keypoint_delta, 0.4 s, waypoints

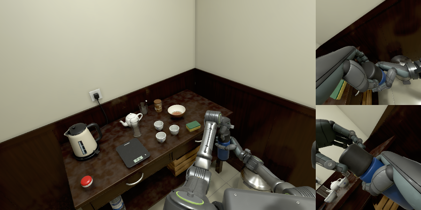R 308 886 857, -93 7 37, 36 -13 92, 31, tips 19 31 145, 25 82 147, 5 77 146, -15 83 145, -32 94 130. L 339 799 837, 10 99 3, -61 9 -79, 64, tips 25 -16 148, 24 -98 149, 4 -98 149, -15 -91 145, -33 -93 130. Camera 904, -6 54 84, 99 11 0

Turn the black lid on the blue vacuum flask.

R500500501505499515494503486t501527492i500488498m500500500r500500500l500496501 L503499501564492497434506500t499463491i500525496m501515497r501503500l500500500
